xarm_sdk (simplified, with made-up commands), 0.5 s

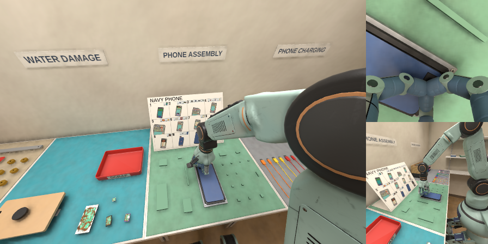R 367 51 17, 1 1 -100, 100 3 1, 0, tips 0 -7 131, 5 2 131, -5 2 131. Base. Camera 62 195 577, 76 -12 -64, -16 -99 0
arm.set_servo_cartesian([366.9, 50.7, 17.3, 179.5, -0.4, 91.7])
arm.set_gripper_position(0)
arm.move_thumb(0.0, -6.5, 131.1)
arm.move_index(5.1, 2.3, 131.3)
arm.move_middle(-5.4, 1.8, 131.2)
base.move(0.0, 0.0, 0.0)

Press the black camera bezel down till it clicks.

arm.set_servo_cartesian([367.3, 53.2, 35.9, 180.0, -0.4, 91.7])
arm.set_gripper_position(210)
arm.move_thumb(0.0, 18.2, 106.2)
arm.move_index(-25.8, -14.7, 89.4)
arm.move_middle(25.7, -15.2, 89.3)
base.move(-0.1, 0.1, 0.0)
